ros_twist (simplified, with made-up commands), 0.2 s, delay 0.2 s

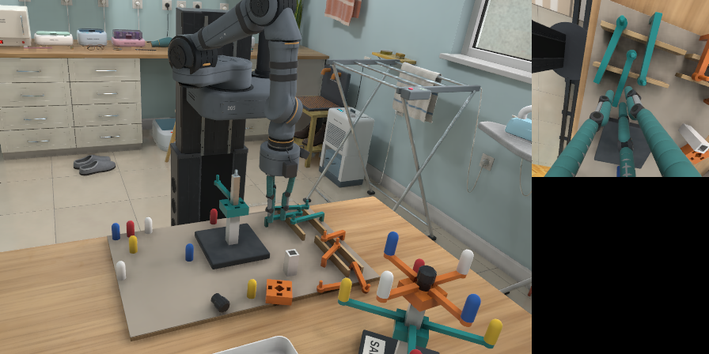R 406 23 869, 0 3 -100, 50 86 3, 26. Base. Camera 1320 -473 1467, -81 40 -43, 41 91 9

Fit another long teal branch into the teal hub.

twist: {linear: {x: -0.001, y: -0.001, z: -0.003}, angular: {x: 0.00, y: 0.00, z: 0.00}}
gripper: {position: 0.009}
cmd_vel: {linear: {x: 0.000, y: 0.000}, angular: {z: 0.00}}
